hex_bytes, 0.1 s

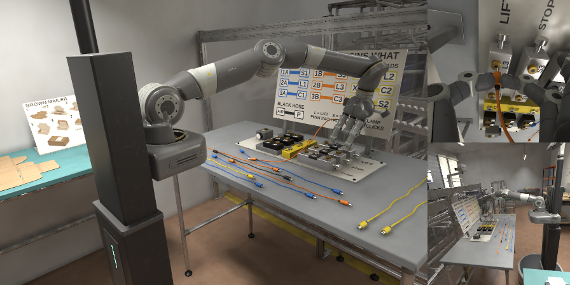R 510 428 1164, -15 97 17, -74 0 -67, 6, tips 0 -17 158, 30 95 176, 0 12 162, -30 95 176. Base. Camera 521, -3 32 95, 100 8 0

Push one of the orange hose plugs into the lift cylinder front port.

7F97EF8177DC7DB809FFF800800800800800800800800800800800800800800800
